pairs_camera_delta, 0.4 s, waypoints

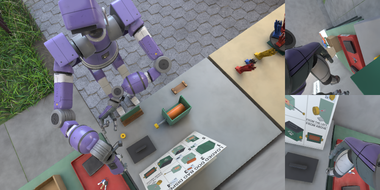R -104 345 998, 14 8 99, 33 94 -12, 29, tips 15 25 124, 24 68 126, 6 69 125, -10 40 66. L -183 197 1073, 26 96 -11, 95 -28 -13, 28, tips 15 -17 124, 15 -77 125, 6 -44 74, -10 -40 66. Base. Camera 2037, -7 -37 -93

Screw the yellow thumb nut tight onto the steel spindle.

R: position x=+0 y=+0 z=+0 grip=-1 thumb thumb_x=+0 thumb_y=-1 thumb_z=+0 index index_x=+0 index_y=+0 index_z=+0 middle middle_x=+0 middle_y=+0 middle_z=+0 ring ring_x=+0 ring_y=+0 ring_z=+0 | L: position x=+7 y=+24 z=+56 rotation rx=+14.8 ry=-24.2 rz=-17.5 grip=+1 thumb thumb_x=+0 thumb_y=+0 thumb_z=+0 index index_x=-1 index_y=+0 index_z=+0 middle middle_x=+0 middle_y=+0 middle_z=-1 ring ring_x=+0 ring_y=+0 ring_z=+0 | base forward=+0 left=+0 turn_left=+0.0
